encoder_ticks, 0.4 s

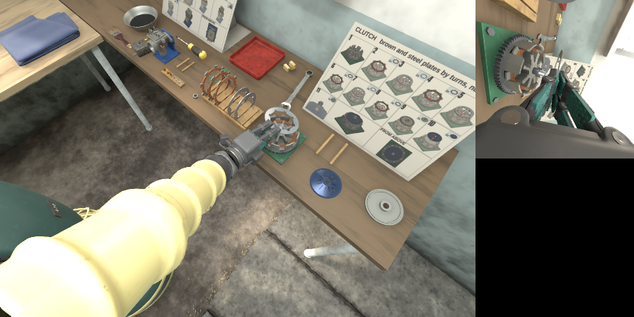R joints 149 23 8 126 -3 49 70, 813 -254 123, 97 7 -25, 25 -4 97, 1. Torso joints 430. Base. Camera 507 -465 691, 27 33 -91, 74 -67 -2
3743,2307,2136,3479,2009,2610,2850,1,430,0,0,2048

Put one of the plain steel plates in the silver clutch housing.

3724,2313,2125,3476,1970,2631,2833,0,430,0,0,2048
